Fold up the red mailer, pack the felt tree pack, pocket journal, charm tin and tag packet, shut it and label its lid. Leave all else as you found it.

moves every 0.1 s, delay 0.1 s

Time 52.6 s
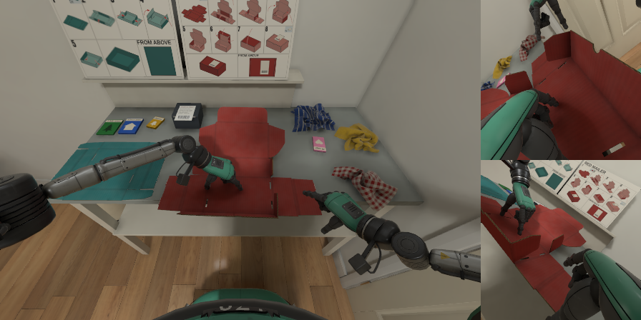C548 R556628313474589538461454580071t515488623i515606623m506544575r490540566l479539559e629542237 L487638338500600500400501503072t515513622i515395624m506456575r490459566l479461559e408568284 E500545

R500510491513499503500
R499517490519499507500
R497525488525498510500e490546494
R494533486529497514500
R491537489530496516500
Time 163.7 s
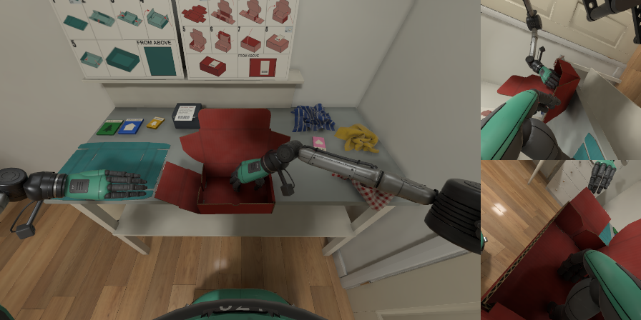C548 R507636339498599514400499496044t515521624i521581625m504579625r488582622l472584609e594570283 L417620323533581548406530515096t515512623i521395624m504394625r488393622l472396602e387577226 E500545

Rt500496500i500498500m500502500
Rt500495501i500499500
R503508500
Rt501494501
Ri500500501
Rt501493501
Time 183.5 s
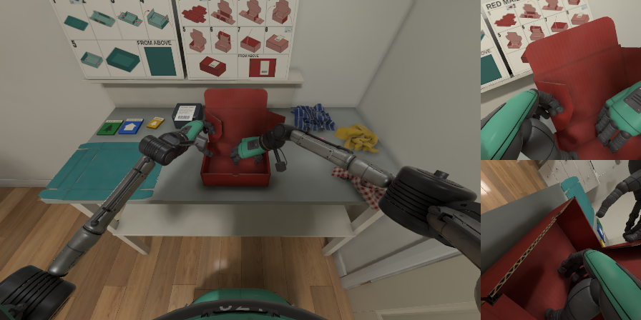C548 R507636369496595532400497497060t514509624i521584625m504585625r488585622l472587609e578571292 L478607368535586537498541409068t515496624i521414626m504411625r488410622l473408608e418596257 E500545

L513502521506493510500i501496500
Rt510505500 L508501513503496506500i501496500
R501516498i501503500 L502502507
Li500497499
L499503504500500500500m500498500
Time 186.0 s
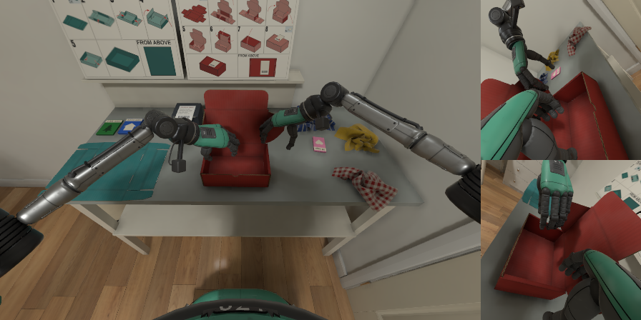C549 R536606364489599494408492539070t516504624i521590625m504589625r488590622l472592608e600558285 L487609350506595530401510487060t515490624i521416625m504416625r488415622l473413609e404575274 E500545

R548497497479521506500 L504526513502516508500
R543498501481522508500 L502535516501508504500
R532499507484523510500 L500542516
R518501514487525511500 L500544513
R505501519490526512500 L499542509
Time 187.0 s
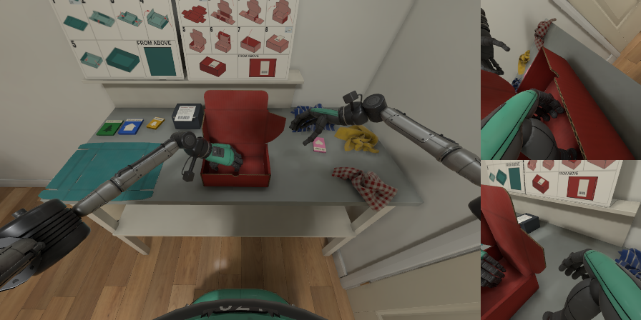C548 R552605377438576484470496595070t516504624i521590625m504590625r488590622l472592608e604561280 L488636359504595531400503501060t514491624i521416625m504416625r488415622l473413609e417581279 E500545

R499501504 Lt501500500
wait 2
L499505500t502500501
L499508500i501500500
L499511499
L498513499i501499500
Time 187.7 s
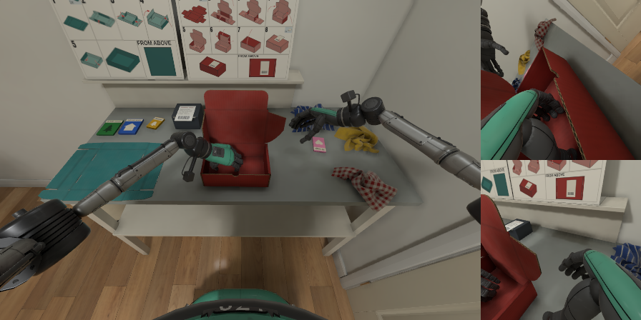C548 R552605378434574486476497597070t516504624i521590625m504590625r488590622l472592608e604562280 L488636360503595532400503501060t514491625i521416625m504416625r488415622l473413609e417581279 E500545

L498513500
L498513500t503499500
Li502498501
hold
Lt504498500
R495501501 L498514500
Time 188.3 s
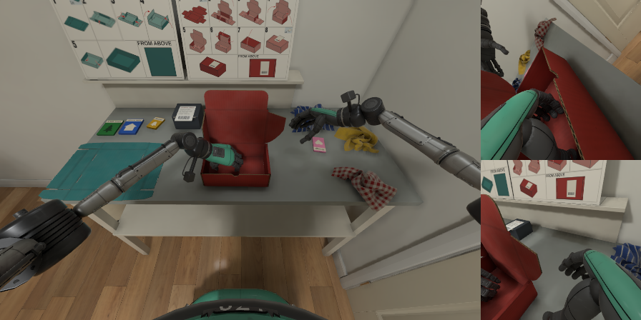C548 R552605378434574486476497597070t516504624i521590625m504590625r488590622l472592608e604562280 L489636360504595532400504501060t514492624i521417625m504416625r488415622l473413609e417581279 E500545

R484501500500501500500 L498515500
R474501498500502500500 Li502497500
R470501498500503500500
R476502493500503500500 Lt504497501
R487502483501502500500
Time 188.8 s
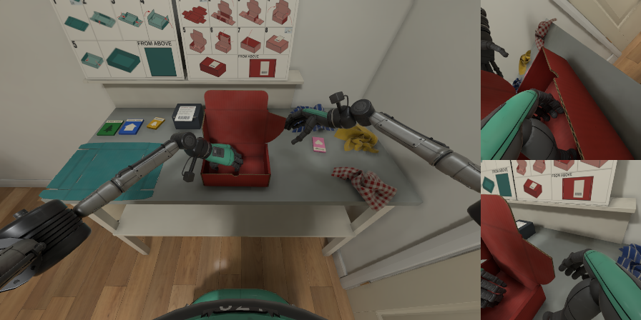C548 R543605377434574488478496598070t516504624i521590625m504590625r488590622l472592608e604562280 L488637360504595532400504501060t514491624i521416625m504416625r488415622l473413609e417582279 E500545

R496502473502502501500
R498502469502502501500e524491475 Lt504498501
R493503471503503501500
R485504476507504501500i500497500 Lt505497501
R479505481509505500500i501495501
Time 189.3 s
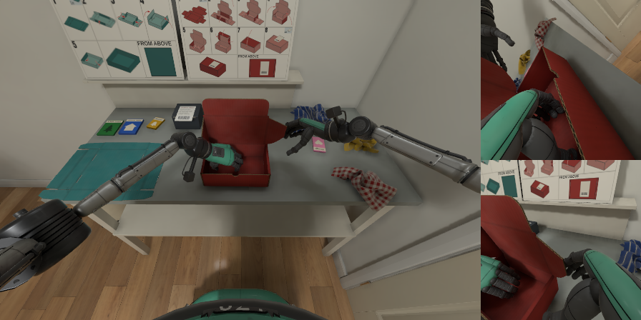C548 R538606363433574496485491598072t516504624i520593625m504590625r488590622l472592608e615558268 L488636360503595532400503501060t515491625i521416625m504416625r488415622l473413609e417581279 E500545

R476504488509504497500i502494501
R476502495509503494500e496512498 Li501496501
R474501501509504491500i502495500e490525499 Lt505497500
R474501506510506489500i502496500e484531502
R474500512510507488500 Lt503498500i500499500
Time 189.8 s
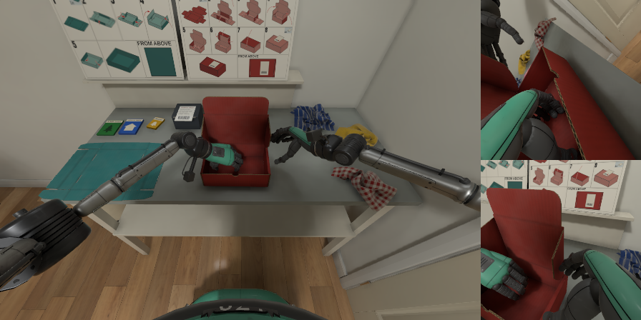C548 R528607358440579513490477597070t516504624i520589625m504590625r488590622l472592608e615562266 L488636360503595532400503501060t515491625i521416626m504416625r488415622l473413609e417581279 E500545

R476500517510508487500 Lt501494500i500503500m500502500
R478500521510509487500 Lt501489499i500506499m500503499
R480501523509509487500i501502500 Lt501490500i500505500m500502500
R482501525508509487500 L498515500t502492500i501503500
R484501526508509487500i501504500 Lt502494500i501502500m500499500
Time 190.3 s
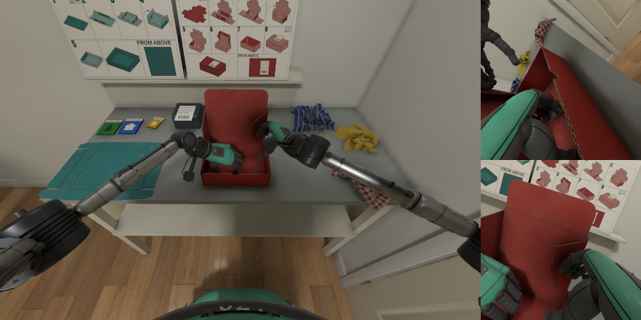C548 R517607367463586536498460592068t516504624i522585625m504589625r488590622l472592608e599578273 L488636360504595532400504501059t513491624i520417625m504418625r488415622l473413609e417581279 E500545

R489501521506507490500i501504500 Lt502495500m500499500
R495502513i500504500 Lt502497500i501501500
R499502506 Lm500499500
hold
Ri499501500m500502501 Lt503498501i501501501
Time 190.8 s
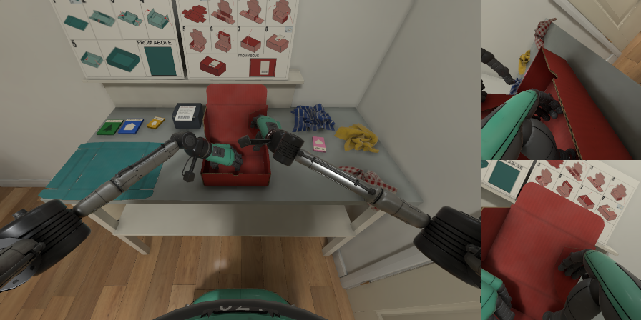C548 R514607373476586544500454589069t516504624i522589625m504588625r488590622l472592608e592580276 L489636360504595532400504501059t512491624i520416625m504417625r488415622l473413609e417582279 E500545

R501501491498498499500 L498513500t503499501i501499501m500498500r500499500l500499500
R503499470495495497500 L498510500t503504501i501495501m500494501r500495500l500495499
R505499455494493496500i499501500m500502500e528489484 L499508500t503509500i501490500m500491500r500492500l500493498
R505498450493492496500m500500499e529486483 L499505500t503510500i501489500m500491500r500492500l500493498
R510498453492490494500e530481485 L499503500t503512500i502488500
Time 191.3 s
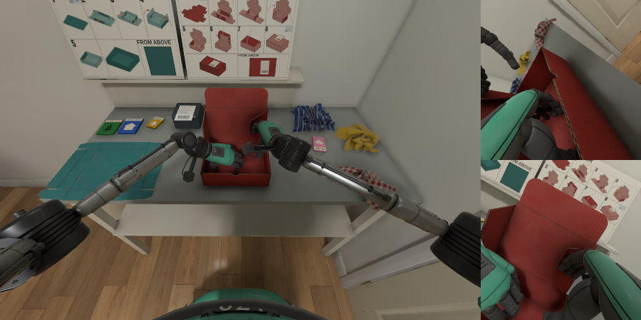C548 R515606359476589538492459591071t516504624i521590625m504590626r488590622l472592608e602577270 L489636359504595532400504501066t513492624i520412625m504410625r487409622l473407608e417581279 E500545

R518497460491487490500i500499500m500499500e532473486 L498500500t504512500i502493500
R530498471491484487500 L499488499t504509500i502495500
R541498482491483485500 L499471497t503505499i501498499
R552500490492485487500 L498458493t500498500i499502500
R560501495492490491500 L496453487t499496500i499503500
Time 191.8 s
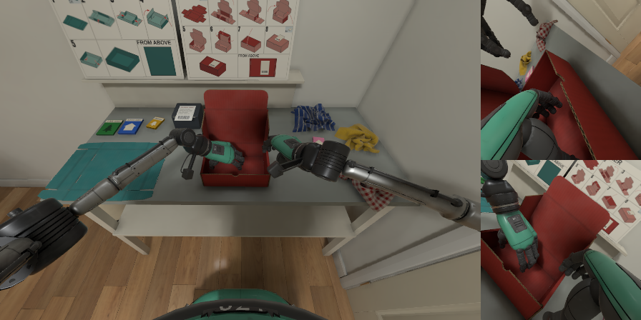C549 R527605342487597522466475591070t516504624i520589625m504589625r488590622l472592608e615564264 L488631358503595531400503501086t516505624i522402625m504406625r487405622l473406607e415580278 E500545

R565503497493493494500 L489453483499498499500
R566502497493495496500 L480456481498495499500t499498500
R565503497493496497500 L465467481497489498500i500501500
R564503497493496497500 L450480482495483497500
R548502498495497498500 L441491483493477496500
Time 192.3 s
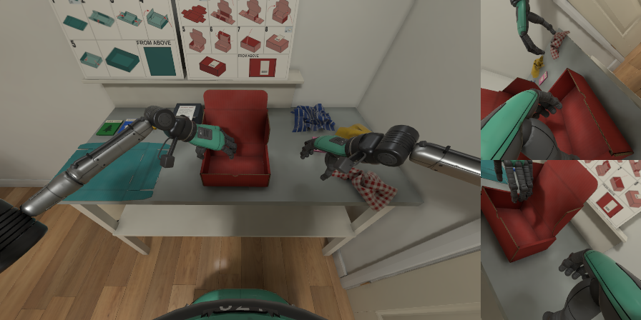C549 R560607340495600509452490587070t516504624i521589625m504589625r488590622l472592608e626546250 L480609350502595530400504493081t515501624i521405625m504406625r487405622l473406607e402574273 E500545

R523500499498498499500 L439495485492474495500
R505500500 L443498487492472495500e465475463
L449499490493472495500
L452500492493472495500
L454500493492472495500
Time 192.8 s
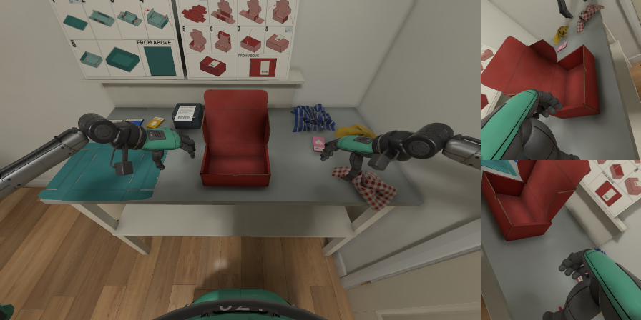C549 R573607339497600505449494586070t516504624i521589625m504589625r488590622l472592608e628542246 L448607342500599517417509444080t515501624i521406625m504406625r487405622l473406607e381560250 E500545

L454500493492472496500
L454500493492472496500
L465500494494478496500
L483500497
hold
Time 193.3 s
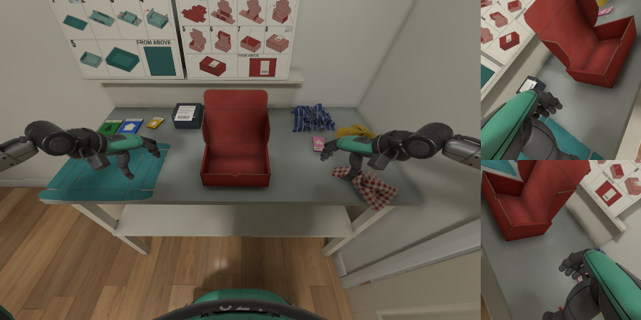C549 R572607339497600505449494586070t516504624i521589625m504589625r488590622l472592608e628542246 L428607338503600505449506414080t515501624i521406625m504406625r487405622l473406607e375548242 E500545

L501500500500500501500
L501500500
hold
hold
Lt500501500i500497499
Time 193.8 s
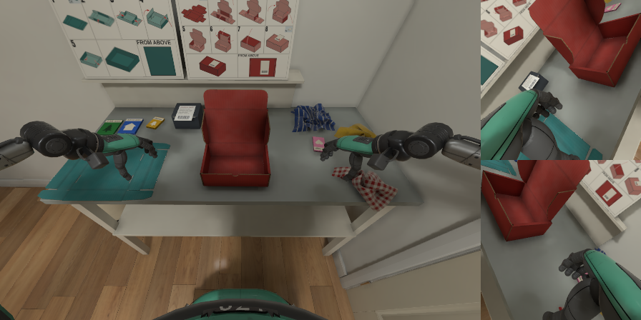C549 R572607339497600505449495586070t516504624i521589625m504589625r488590622l472592608e628542246 L427607338502600505451505413080t515501624i521406625m504406625r487405622l473406607e375547241 E500545

L500500500t500511499i500487496m500493498r500496499l499498499
Lt500523493i500475489m500480493r500486496l499493497
Lt500530485i500474487m500475490r500477491l498483490
Lt499524484i500478486m500477488r500475488l498476483
Li500487491m500485491r500478487l498478482
Lt500505494m500489492r500486491
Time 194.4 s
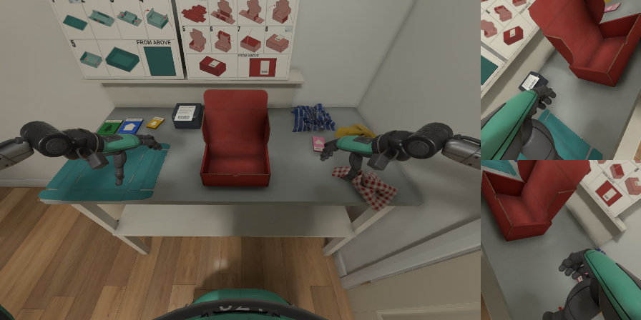C549 R572607339497600505449495586070t516504624i521589625m504589625r488590622l472592608e628542246 L427607338502600505451505413096t515534610i521374610m504378614r487380612l471388597e375547241 E500545

hold
Ll499495495
Lm500499500l499497496 B501503497
B504512488
B509524476
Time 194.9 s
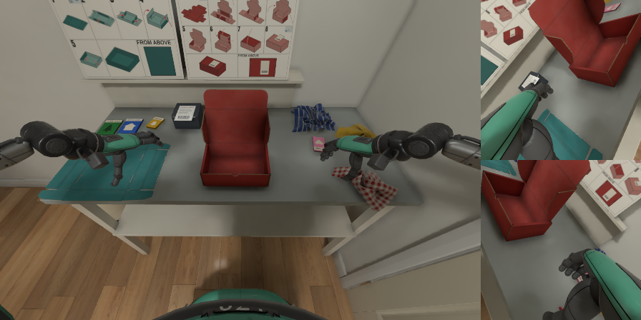C548 R572607339497600505449494586070t516504624i521589625m504589625r488590622l472592608e626542245 L427607338502600505451505413096t515536606i521370607m504370608r487370605l469376584e373547243 E500545

B514535464
B518545454
B521553446
B523558440
B525560436
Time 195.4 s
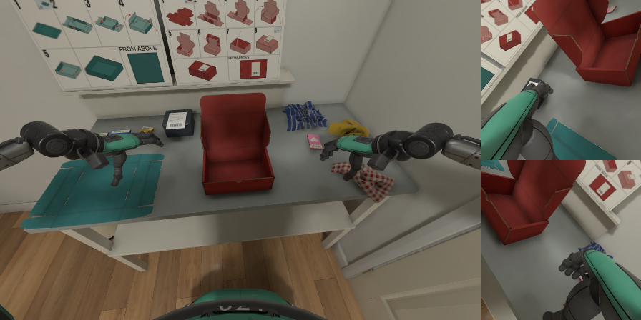C548 R572607339497600505449494586070t516504624i521589625m504589625r488590622l472592608e625542244 L427607338502600505451505413096t515536606i521370607m504370608r487370605l469375583e372547245 E500545

B526561435
B525560438
B523556443
B520549449
B516540458
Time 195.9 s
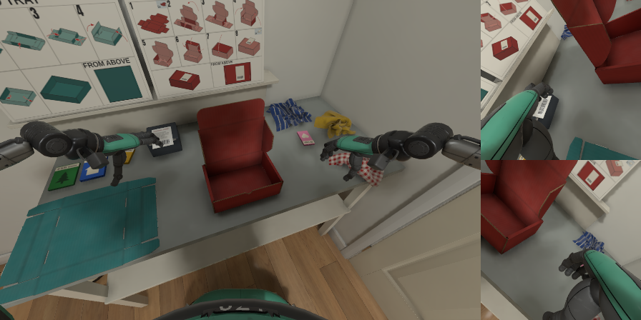C549 R573607339497600505449495586070t516504624i521589625m504589625r488590622l472592608e629542246 L428607338503600504451505413096t515536606i521370607m504370608r487370605l469375583e375547241 E500545

B511530469
B506518482
hold
hold
hold
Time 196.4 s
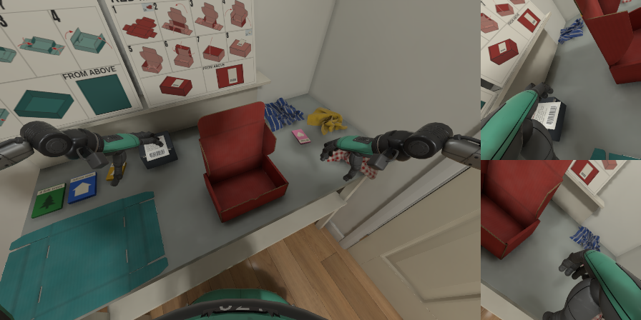C549 R573607339497600505449495586070t516504624i521589625m504589625r488590622l472592608e629542246 L428607338503600504451505413096t515536606i521370607m504370608r487370605l469375583e375547241 E500545

hold
hold
L469503496499490499500t500499502i500502502m500502502r500502502l501501502
L442505490498481499500t500493507i500508507m500508507r500507506l502505507
L428504487498477500500t500488510i500513510m500512510r500512510l502509510
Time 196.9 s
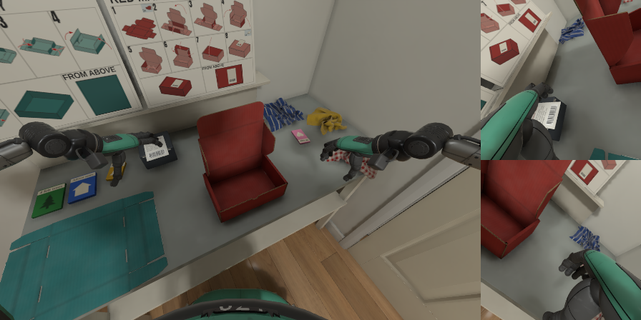C549 R572607339497600505449495586070t516504624i521589625m504589625r488590622l472592608e628542245 L420608336503600504459505409096t515536607i521371608m504371610r487371606l470376584e373537237 E500545

L428505487498476499500t500491507i500503502m500502501r500506505l502505506
L427505488498476499500t500494503i500503501m500502499r500505504l501504504
L427507489497476499500t500502498i500503502m500504502r500503502l500502502
L427507488497476500500t500502498i500504503m500504503
L427506488497476500500t500501500i500503503m500503504
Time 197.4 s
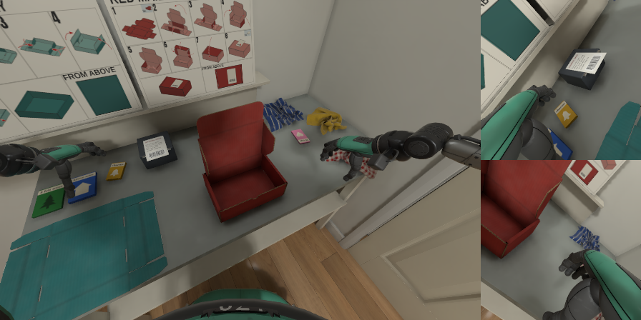C549 R572607339497600505449494586070t516504624i521589625m504589625r488590622l472592608e628542246 L386611331504600501497501400096t515526615i521380614m504379615r487380614l472384594e374520234 E500545

L427505487497476500500t500499501m500502502
L429508488498477499500i500501501
L439517492498481500500t500498501
L453527498498486500500t500497501i500503501m500502500
L472536503499492500500t500489505i500507503m500504501
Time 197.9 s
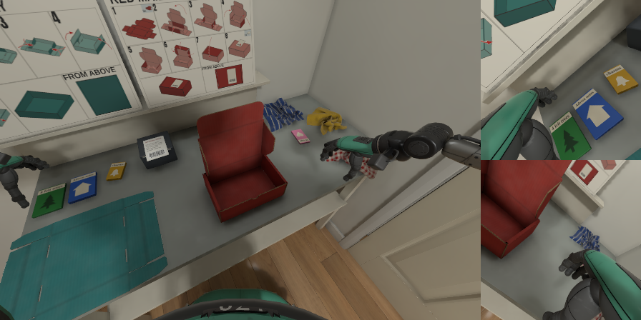C549 R572607339497600505449494586070t516504624i521589625m504589625r488590622l472592608e628542246 L348617325506600498539496408096t515525616i521383617m504383619r487382615l472385595e373526234 E500545

L487538506t500499501i500501500m501500500
L497526505500499501500i500497499m500498500
L500510503
hold
hold
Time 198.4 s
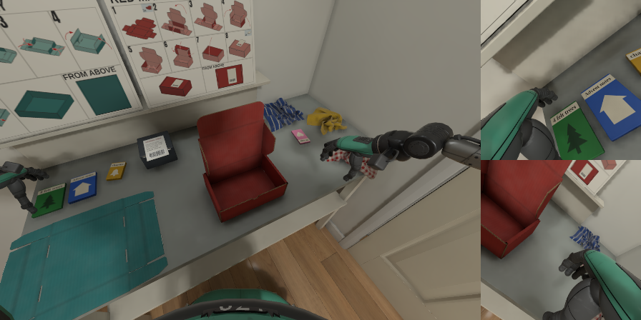C549 R572607339497600505449495586070t516504624i521589625m504589625r488590622l472592608e628542246 L342629327506600498544495410096t515523617i521383618m504383619r487382615l472385595e373538236 E500545

hold
hold
L499511501
L498521502500499500500
L498522502
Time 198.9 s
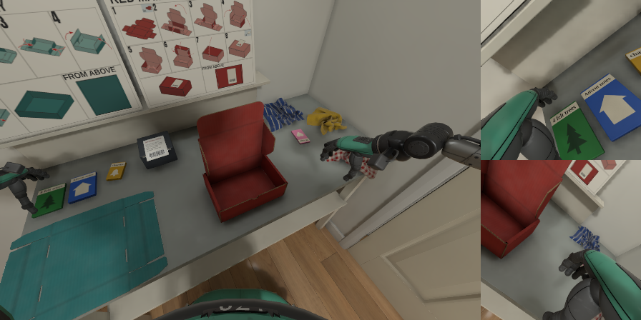C549 R572607339497600505449495586070t516504624i521589625m504589625r488590622l472592608e628542246 L342632327506600498544495410096t515523617i521383618m504383619r487382615l472385595e373542237 E500545

L499515501
L500508500
hold
hold
hold
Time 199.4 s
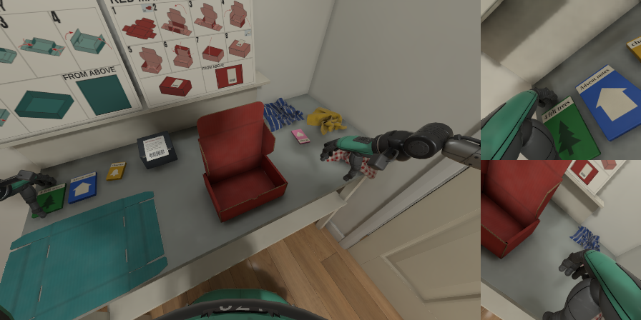C549 R572607339497600505449495586070t516504624i521589625m504589625r488590622l472592608e628542246 L342638327505600498545496411096t515523617i521383618m504383619r487382615l472385595e374546238 E500545

hold
hold
L499499501
hold
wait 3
L500502500
